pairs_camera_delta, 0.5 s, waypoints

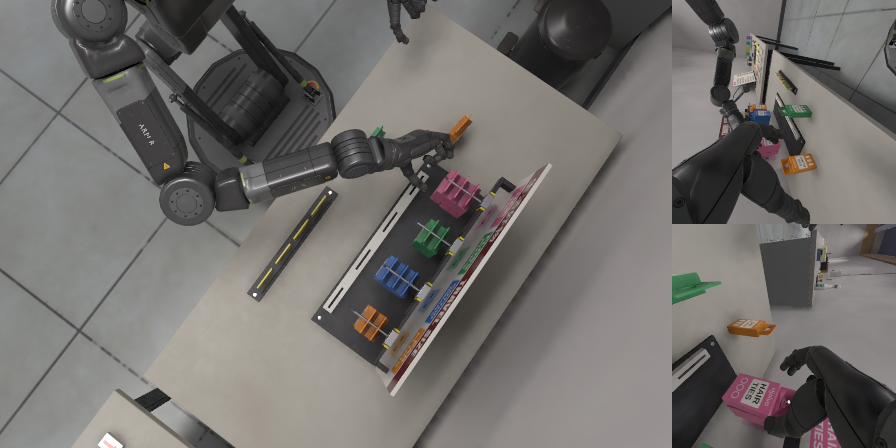R 203 -113 1127, 61 52 59, 58 -81 11, 69, tips 15 5 124, 24 89 125, 6 89 126, -10 40 64, -21 39 57. L 176 -444 1170, 52 49 69, 60 -79 11, 96, tips 15 12 123, 24 -106 124, 7 -107 125, -10 -40 65, -21 -39 59. Base. Camera 1302, 0 -13 -99

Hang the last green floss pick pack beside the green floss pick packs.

R: position x=-150 y=-117 z=+61 rotation rx=+0.4 ry=-0.8 rz=+1.6 grip=+1 thumb thumb_x=+0 thumb_y=-1 thumb_z=+0 index index_x=+0 index_y=+1 index_z=+0 middle middle_x=+0 middle_y=+0 middle_z=+0 ring ring_x=+0 ring_y=+0 ring_z=+3 little little_x=+0 little_y=+0 little_z=+3 | L: position x=-1 y=-1 z=+0 rotation rx=+0.0 ry=+0.1 rz=+0.0 thumb thumb_x=+0 thumb_y=-1 thumb_z=+0 index index_x=+0 index_y=+0 index_z=+0 middle middle_x=+0 middle_y=+0 middle_z=-1 ring ring_x=+0 ring_y=+0 ring_z=+0 little little_x=+0 little_y=+0 little_z=+0 | base forward=+0 left=+0 turn_left=+0.0
